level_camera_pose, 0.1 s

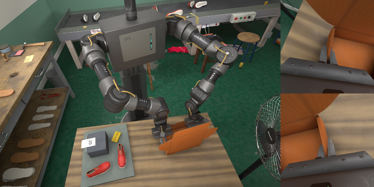R 72 898 431, 11 91 -41, -97 0 -26, 6. L 273 886 480, 13 88 -45, -97 0 -26, 5. Base. Camera 919, -6 72 69, 100 8 0
R518724358511591459403500474006 L568722370513588455403500474005 B500500500

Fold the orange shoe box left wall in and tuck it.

R518726357511588455403500475000 L569722370512588455403500474000
